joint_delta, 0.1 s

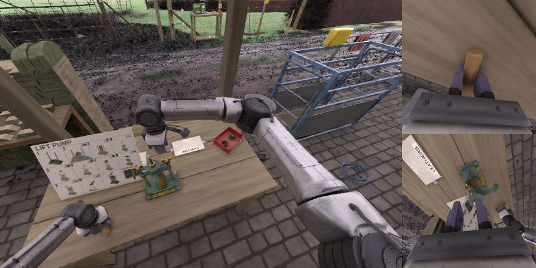R joints 89 34 -84 92 90 -96 7, 564 -159 1084, 0 -1 -100, -78 63 0, 26. L joints 77 24 -115 67 91 -58 -135, 598 189 789, -1 0 -100, 1 -100 0, 22. Torso joints 368. Base. Camera 219 -53 1516, 50 -45 -74, -66 -75 0

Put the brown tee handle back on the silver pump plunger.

R501497498497502494490500 L503502500504500498502478 B500500500
